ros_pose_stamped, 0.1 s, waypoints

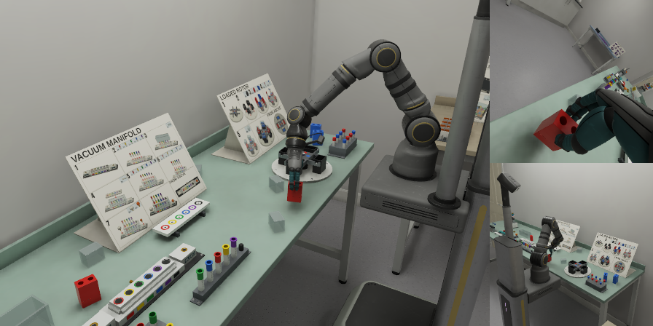R 362 275 888, 1 1 -100, -28 96 1, 23, tips 12 20 104, 20 55 106, 6 56 105. Base. Camera -114 1340 1523, 48 -76 -43, -85 -52 -1
pose: {position: {x: 0.3621, y: 0.2746, z: 0.8879}, orientation: {x: -0.142, y: 0.990, z: 0.004, w: 0.003}}
gripper: {position: 0.0228}
thumb: {thumb_x: 0.0125, thumb_y: 0.0205, thumb_z: 0.1044}
index: {index_x: 0.0204, index_y: 0.0554, index_z: 0.1057}
middle: {middle_x: 0.0060, middle_y: 0.0563, middle_z: 0.1050}
base: {forward: 0.0000, left: 0.0000, turn_left: 0.000}

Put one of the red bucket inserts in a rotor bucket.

pose: {position: {x: 0.4020, y: 0.1912, z: 0.9622}, orientation: {x: -0.085, y: 0.996, z: 0.001, w: 0.000}}
gripper: {position: 0.0085}
thumb: {thumb_x: 0.0134, thumb_y: 0.0308, thumb_z: 0.1022}
index: {index_x: 0.0195, index_y: 0.0496, index_z: 0.1043}
middle: {middle_x: 0.0056, middle_y: 0.0515, middle_z: 0.1033}
base: {forward: -0.0002, left: -0.0007, turn_left: 0.000}
